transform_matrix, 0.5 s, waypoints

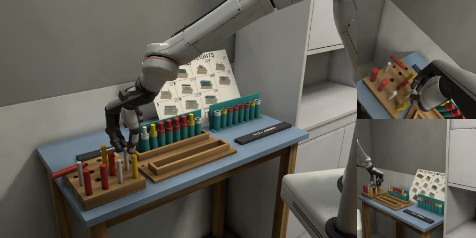R 345 590 915, 1 -1 -100, 78 63 0, 17, tips 22 47 176, 34 86 178, 9 86 178, -14 57 91, -31 57 82. Base. Camera -549 593 1357, 91 -16 -38, -18 -98 -1
matrix: -0.631 0.776 0.006 0.345 0.776 0.631 -0.005 0.590 -0.008 0.001 -1.000 0.915; gripper: 0.017; thumb: 0.022 0.047 0.176; index: 0.034 0.086 0.178; middle: 0.009 0.086 0.178; ring: -0.014 0.057 0.091; little: -0.031 0.057 0.082
base: 0.000 0.000 0.000

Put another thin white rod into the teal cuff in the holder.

matrix: -0.630 0.776 0.002 0.346 0.776 0.630 0.000 0.589 -0.001 0.001 -1.000 0.909; gripper: 0.008; thumb: 0.022 0.051 0.177; index: 0.034 0.080 0.178; middle: 0.009 0.081 0.178; ring: -0.014 0.057 0.094; little: -0.030 0.056 0.084
